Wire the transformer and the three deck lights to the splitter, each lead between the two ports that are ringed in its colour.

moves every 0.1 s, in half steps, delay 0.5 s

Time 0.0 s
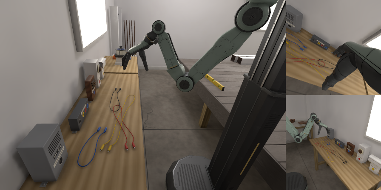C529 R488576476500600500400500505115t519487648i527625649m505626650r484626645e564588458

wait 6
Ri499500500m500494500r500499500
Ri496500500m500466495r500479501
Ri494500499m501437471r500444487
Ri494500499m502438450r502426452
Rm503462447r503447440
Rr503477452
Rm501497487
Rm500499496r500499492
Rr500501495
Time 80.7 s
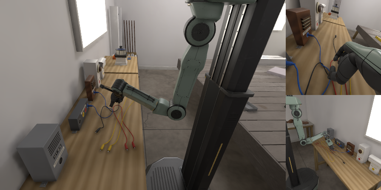C529 R450645477466594507520500598012t522535629i523579631m508553590r486549580e548618428

hold
hold
hold
hold
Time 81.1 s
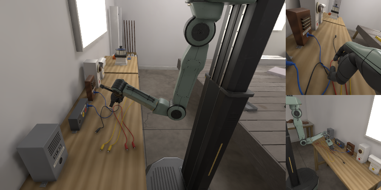C529 R450645477466594507520500598012t522534629i523579631m508553590r486549580e548618428

hold
hold
hold
hold
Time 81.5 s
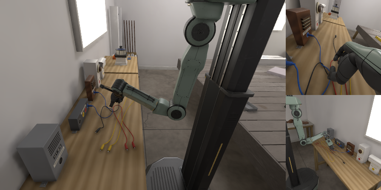C529 R450645477466594507520500598012t522534629i523579631m508553590r486549580e548618428

B500500502
B499500507
B498500516
B496500525
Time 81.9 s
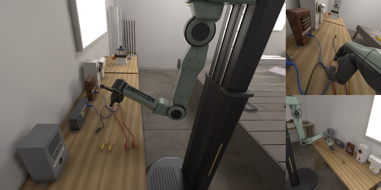C529 R450645476466594507520500598012t522534629i523579631m508553590r486549580e548618428

B495500532
R501500497 B494500539
B493500546
B492500552
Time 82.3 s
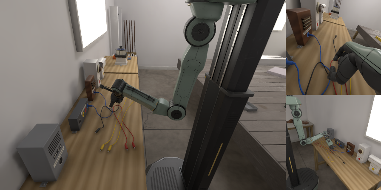C529 R449645474466594506517500598012t522534629i523579631m508553590r486549580e549618427

B492500556
B492499560
B491499563
R499498498 B490499564
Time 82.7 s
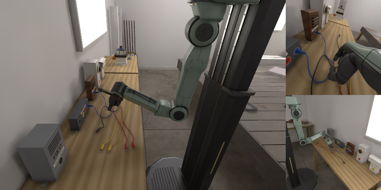C529 R447645461466594502508500600012t522534629i523579631m508553590r486549580e552618424

B490499565
B490499565
B490499564
B491499561
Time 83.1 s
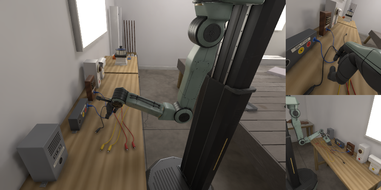C529 R447645438466594496490500599012t522534629i523579631m508553590r486549580e556618420

B492499558
B492499554
B492500549
B493500543
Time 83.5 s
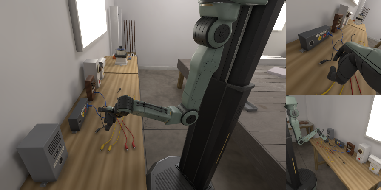C529 R453645410467594489468500595012t522534629i523579631m508553590r486549580e562618417

R499500503 B495500536
B496500529
B497500521
B498500513
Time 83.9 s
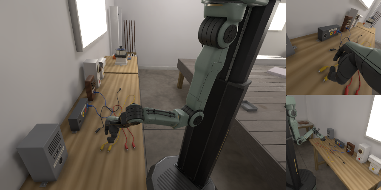C529 R460645392469594484454500589012t522534629i523579631m508553590r486549580e568618415

R499500503 B499500505
hold
hold
hold
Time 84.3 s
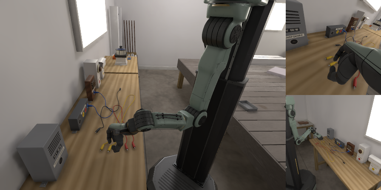C529 R467645380471594481445500583012t522534629i523579631m508553590r486549580e571618415

hold
hold
hold
hold
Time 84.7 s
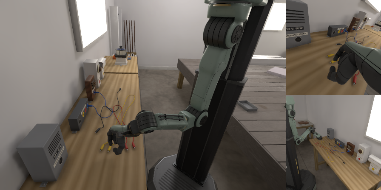C529 R468645379472594480444500583012t522534629i523579631m508553590r486549580e572618415

hold
hold
hold
hold
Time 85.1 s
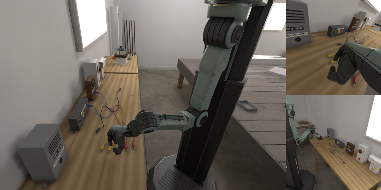C529 R468645379472594480444500583012t522534629i523579631m508553590r486549580e572618415

hold
R498498501500498500500
R491494518500492500500
R480490538500484500500
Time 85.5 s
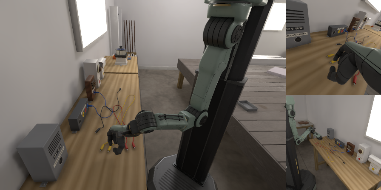C529 R468645379472594480444500583012t522534629i523579631m508553590r486549580e571618415

R469486557500476500500
R462484572500472500500
R458486577500470500500
R458490577501468502500
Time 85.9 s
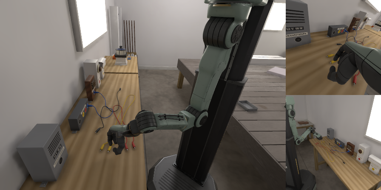C529 R467645379472594480442500582012t522534629i523579631m508553590r486549580e572618416

R458492577501468502500
R458496577501468502500
R456502578501468502500
R455508584501468502500
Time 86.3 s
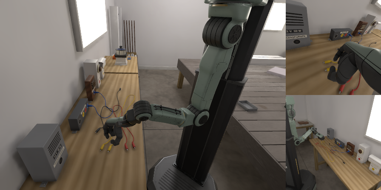C529 R459642395478594474426501567012t522534629i523579631m508553590r486549580e574618418

R454510582501468502500
R458514577500470500500
R466514564500474500500
R475510549501480502500
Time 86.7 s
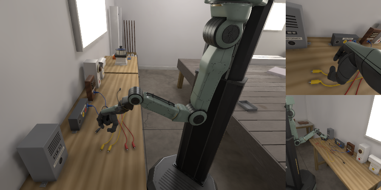C529 R451641410484594470413501549012t522534629i523579631m508553590r486549580e569618420

R486506529501488502500
R495502511
hold
R501500497
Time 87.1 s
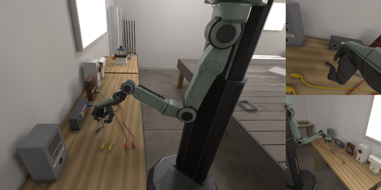C529 R442644427491594467404501527012t522534629i523579631m508553590r486549580e557616425

hold
hold
hold
hold
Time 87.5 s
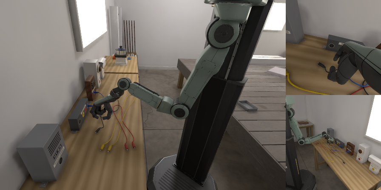C529 R440645432494594466402500519012t522534629i523579631m508553590r486549580e554615427

hold
hold
hold
hold
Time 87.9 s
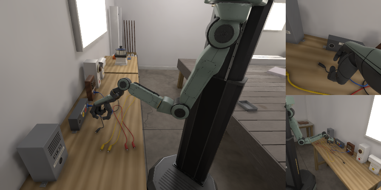C529 R440645432493594466402500520012t522534629i523579631m508553590r486549580e554615427

hold
R495516479500496500500
R491532458500490500500
R490544449500488500500
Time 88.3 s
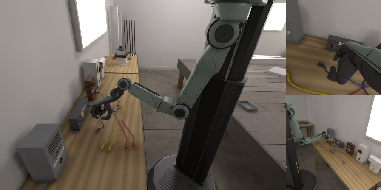C529 R440645432493594466402500520012t522534629i523579631m508553590r486549580e554615427

R490548453501488502500
R495544472
R500536493
R501520502
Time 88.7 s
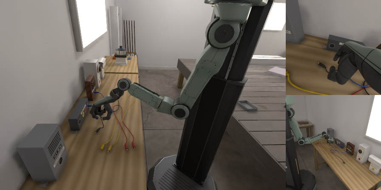C529 R439647429494594466402500517012t522534629i523579631m508553590r486549580e554615426

hold
R500504500
hold
hold
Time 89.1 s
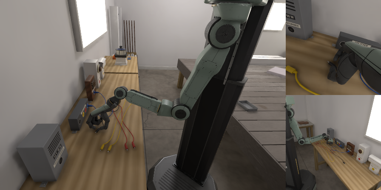C529 R437657421496594466401500511012t522534629i523579631m508553590r486549580e554615425

Rt499500501
hold
hold
hold
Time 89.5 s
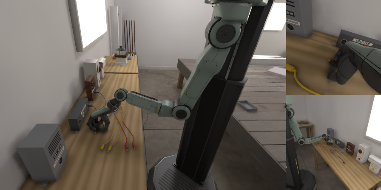C529 R437658421496594466401500511012t523534628i523578630m508553590r486549580e554615425

hold
hold
Rt499500502
Rt499502501i500497500
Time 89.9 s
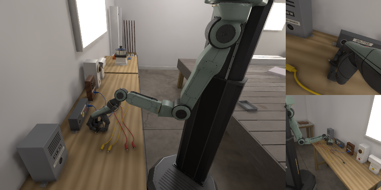C529 R437658421496594466401500511012t523534628i523578630m508553590r486549580e554615425

Rt499504500i500495500
Rt500504500
Ri501495500
Ri501495500
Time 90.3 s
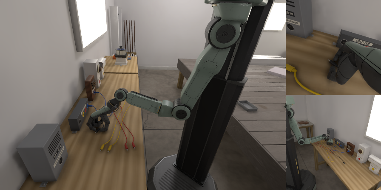C529 R437658421496594466401500511012t522534628i523578630m508553590r486549580e554615425

Ri501495500
Rt499502500i500495500
Rt499503500i500495500
Rt500499500i500499499
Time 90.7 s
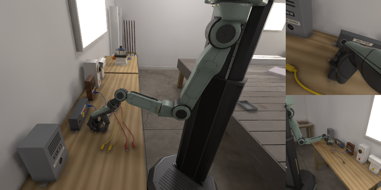C529 R438658421496594466401500511007t523537628i524574630m508553590r486549580e554615425

Rt500502499i501497498m500500498r500500498
Rt500506497i501494496m500499496r500500496
Rt500507497i501493496
Rt500508498i501492497m500500496r500500496
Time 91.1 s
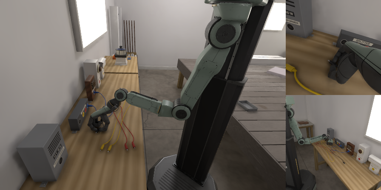C529 R437658421496594466401500511003t523539628i524569631m508553590r486549580e554615425

Rt501508498m500500496r500500497
Rm500500496r500500497
Rm500500496r500501497
Rm500500496r500501497
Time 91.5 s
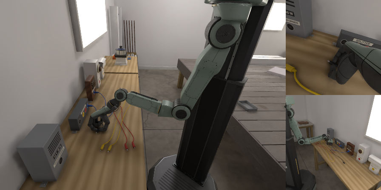C529 R437658421496594466401500511001t523540627i525567630m508552587r486549577e554615425

hold
Rm500500496r500501497
hold
hold
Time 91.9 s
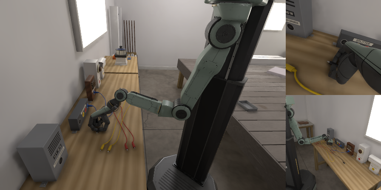C529 R437658421496594466401499511000t522540627i525566630m508552582r486549573e554615425

Rm500502498r500501498
R500498500
R500484500
R498468501500504500500t501506498i501495497
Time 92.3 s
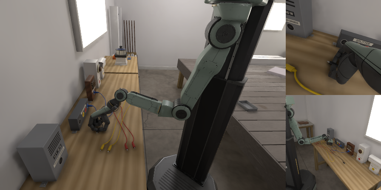C529 R437658421496594466401499511000t522540627i525566630m508552578r486550570e554615425

R498452504500516500500t501503500i500497499
R496450505500528500500m500500501
R495462506500540500500t502504499i501496498
R493476507500548500500t502506498i501495497
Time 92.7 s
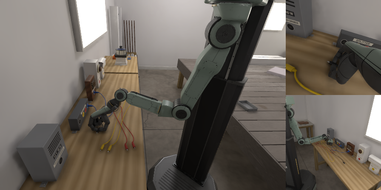C529 R438658421496594466401500511001t522541628i525567630m508554575r486551568e554615425

R491484508500552500500t502507497i501494496
R491490508500552500500i501493496
R491496508500552500500t502508497
R491498508500552500500i502492496m500500499
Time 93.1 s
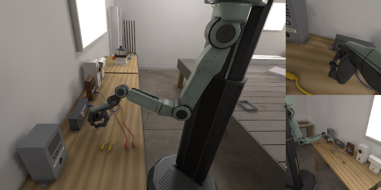C529 R436648422489594468405500531002t522540629i525567631m508554576r486551567e555615423

R491500508502552499500t502509497i502491496
R490502507502554499500
R490504507500552500500
R490506507500552500500
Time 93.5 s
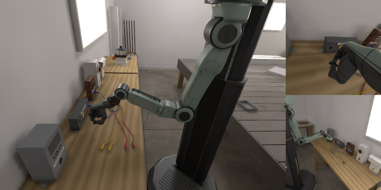C529 R434645424479594473421500562001t522540628i525567630m508554576r486551567e556616420

R490508507502550499500
R492510506502544499500
R493510505500536500500
R495506503500526500500
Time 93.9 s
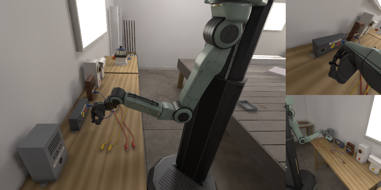C529 R432645427470594484452500588000t522541628i525566631m508554575r486551567e550614417

R498502501i501492496
Rt502505498i500495497
Rt502504499i500496498
Rm500500501
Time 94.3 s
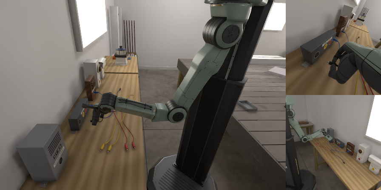C529 R430647429466594495485499599000t522541629i525566631m508554575r486551567e541611414

Rr500500501
Rt501505498
hold
hold
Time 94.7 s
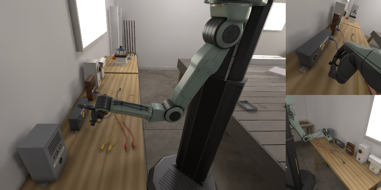C529 R430648429465594498494499600001t522541629i525567631m508554575r486551567e539610413

hold
hold
R497500499
R484502498500498500500
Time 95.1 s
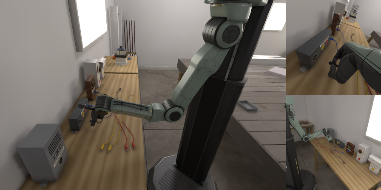C529 R429648429466594498493499600001t523540629i525567631m508554576r486551568e539610413

R469504497498496501500
R462504497498494501500
R459504497498494501500
R466502496t502506497i501494497
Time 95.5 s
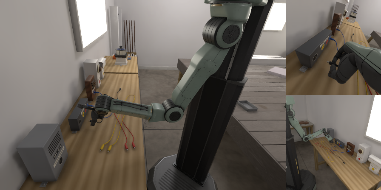C529 R429648429466594498493499600001t523540629i525567631m508554576r486551568e539610413

R474498498t502507497r500500499
R482498498t502506497
R487500499t502504498i501496497
R490500500
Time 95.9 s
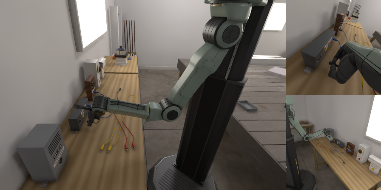C529 R422649428465594496490500599001t523540629i525567631m508554576r486551568e533607413

R493500500t501504499i501496498r500500501
Ri501495498
R494500499t501505498i501494497
Rt502506498i501493497
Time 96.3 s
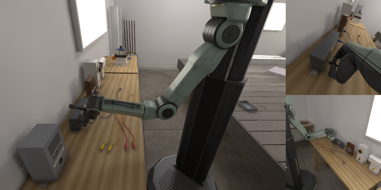C529 R417649428465594496489501599001t523541628i525567631m508554576r486551567e529605413

Rt502507497i501492496r500500499
Rt502508497
Rt502509497i502491496
hold
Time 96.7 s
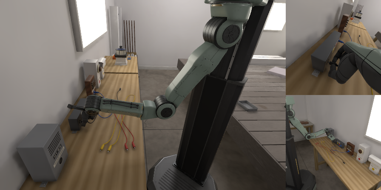C529 R416649428465594496489501599001t523541628i525567631m508554576r486551568e528605413

Rm500500499
Ri501491495
hold
hold
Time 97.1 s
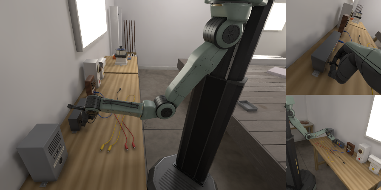C529 R416649428465594496489501599000t523541628i525567631m508554576r486551567e528605413

hold
hold
hold
hold
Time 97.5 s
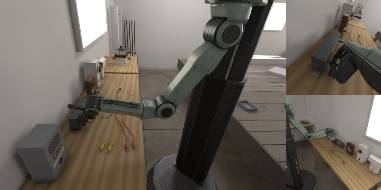C529 R416649428465594496489501599000t523542628i525567631m508554575r486551567e528605413

Rt502510495i502488493m500500501r500500501
Rt503519490i504481487m500499502
R492498498t505526484i506475481
R488498496
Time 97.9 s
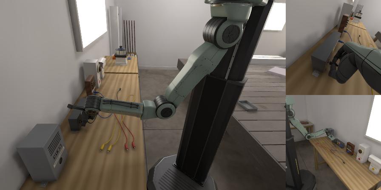C529 R416649428465594496489501599000t523542628i525567631m508554575r486551567e528605413

R486498493t505527484i506474482m500501499
R486500493r500500499
R484498491
R482498491
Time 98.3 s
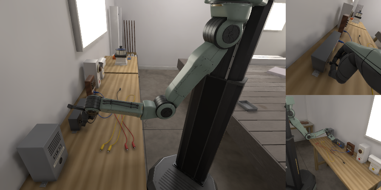C529 R416649428465594496489501599000t522542628i525566630m508554577r486551568e528605413

R479498490
R480498489
R478498489
R475498488
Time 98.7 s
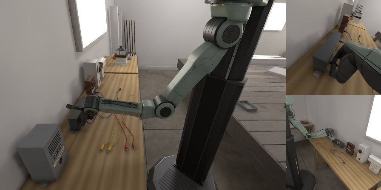C529 R415649428465594496490501599000t522543628i525567631m508554576r486551568e526604412

R472498488
R469498487
hold
hold
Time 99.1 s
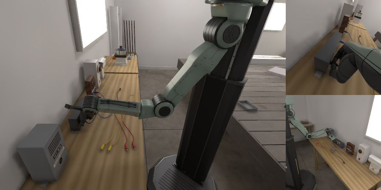C529 R414649428465594496490501600000t521544628i524567631m508554576r486551567e525603412

hold
Rt508525484i507473480
hold
R475498488
